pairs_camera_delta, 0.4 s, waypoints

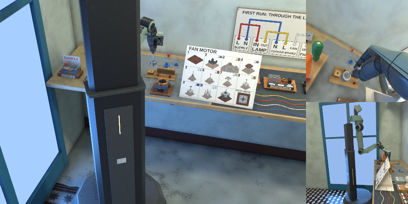R 5 -314 2136, 2 78 63, 43 -58 70, 0, tips 20 47 148, 22 68 150, 8 54 76, -13 51 67. Base. Camera 1183, 1 -81 -58

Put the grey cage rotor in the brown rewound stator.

position x=+29 y=+34 z=-78 rotation rx=-0.1 ry=+4.0 rz=+2.5 thumb thumb_x=+1 thumb_y=+10 thumb_z=-3 index index_x=+2 index_y=-10 index_z=-4 middle middle_x=+0 middle_y=-1 middle_z=+0 ring ring_x=+0 ring_y=+0 ring_z=+0 | base forward=+0 left=+0 turn_left=+0.0
